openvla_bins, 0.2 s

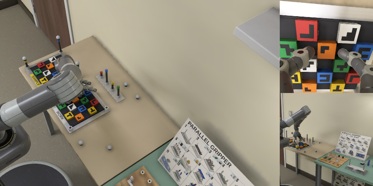R -367 25 1764, -1 58 81, 79 -49 36, 47, tips 0 -36 176, 30 118 162, 0 34 178, -30 117 163. Base. Camera 1476, 5 -61 -79

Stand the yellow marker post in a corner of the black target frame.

128 128 128 128 128 128 83 128 128 128 128 130 126 128 128 128 128 129 127 128 128 128
